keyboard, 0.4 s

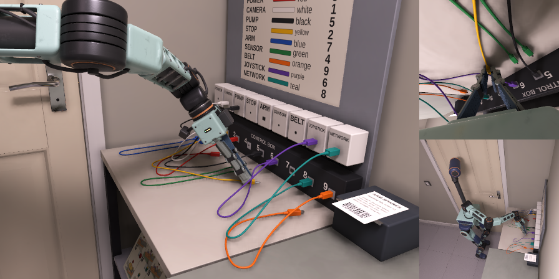R 93 379 826, 56 82 -10, 17 0 99, 11. Base. Camera 405, 0 33 94, 100 -1 0

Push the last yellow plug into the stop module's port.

> a2 r3 w1 x11
